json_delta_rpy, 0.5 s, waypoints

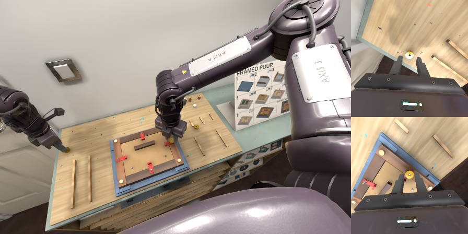R 429 -120 92, 0 0 -100, -72 -70 0, 28. L 573 332 62, 0 0 -100, -86 -50 0, 36. Base. Camera 127 -25 632, 58 -22 -78, -35 -94 0

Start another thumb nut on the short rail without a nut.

{"right": {"position": {"x": 0.9, "y": -1.3, "z": -17.3}, "rotation": {"roll": -0.1, "pitch": -0.3, "yaw": -0.5}}, "left": {"position": {"x": 0.4, "y": -1.7, "z": -33.4}, "rotation": {"roll": -0.3, "pitch": -0.1, "yaw": 0.0}}, "base": {"forward": -0.4, "left": 0.5, "turn_left": 0.0}}
